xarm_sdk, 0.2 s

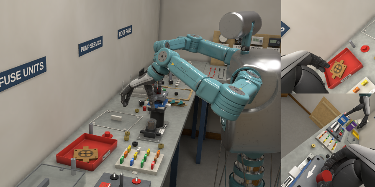R 480 0 200, -1 -1 -100, 1 100 -1, 19, tips 15 30 124, 24 63 125, 6 63 125. L 480 381 253, 0 0 -100, -100 0 0, 94, tips 15 8 124, 24 -101 126, 6 -102 125. Base. Camera 184 1537 699, 23 -92 -32, -97 -26 4
right.set_servo_cartesian([480.3, -0.3, 200.0, -179.2, -0.4, 179.5])
right.set_gripper_position(165)
right.move_thumb(15.2, 29.7, 124.3)
right.move_index(23.9, 63.4, 125.0)
right.move_middle(6.2, 63.3, 124.8)
left.set_servo_cartesian([480.4, 380.8, 252.9, 179.9, 0.0, -90.0])
left.set_gripper_position(837)
left.move_thumb(14.8, 7.9, 124.3)
left.move_index(24.2, -101.3, 125.6)
left.move_middle(6.5, -101.8, 125.3)
base.move(0.0, 0.0, 0.0)

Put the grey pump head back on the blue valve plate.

right.set_servo_cartesian([480.2, -0.3, 194.0, -179.2, -0.4, 179.5])
right.set_gripper_position(36)
right.move_thumb(16.7, 44.5, 120.2)
right.move_index(21.9, 55.1, 122.3)
right.move_middle(6.5, 57.4, 123.0)
left.set_servo_cartesian([480.5, 380.6, 252.8, 179.8, 0.0, -90.0])
left.move_thumb(14.7, 7.9, 124.3)
left.move_index(24.1, -100.8, 125.6)
left.move_middle(6.4, -102.0, 125.3)
base.move(0.0, 0.1, 0.0)
